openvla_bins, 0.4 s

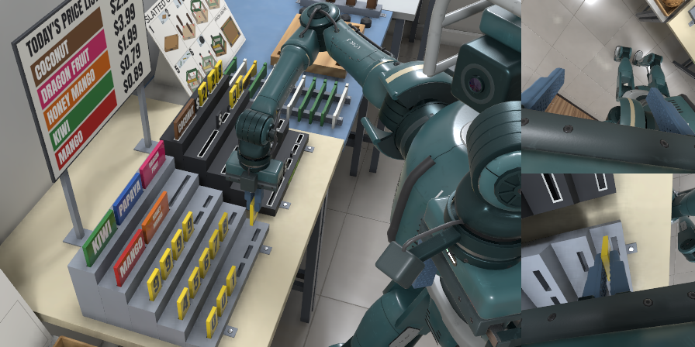R -14 66 1314, -1 74 67, 95 22 -23, 7. L 176 143 567, -1 74 67, -21 -66 72, 110. Base. Camera 1025, 1 -74 -67

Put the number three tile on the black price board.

112 61 147 128 128 128 0 128 128 128 128 128 128 255 128 128 128
